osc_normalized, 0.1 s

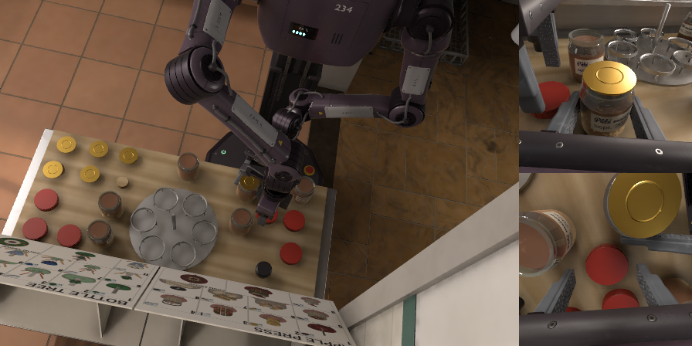R 416 -11 937, 0 0 -100, -96 26 0, 74. L 361 -74 927, 88 -33 -34, -35 -94 0, 57. Base. Camera 953 -112 2227, -44 4 -90, -17 98 13

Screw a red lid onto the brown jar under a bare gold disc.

[-0.006, 0.005, -0.058, 0.000, 0.000, 0.000, -0.35, 0.000, 0.000, 0.000, 0.000, 0.000, 0.000, 0.20, 0.000, 0.000, 0.000]
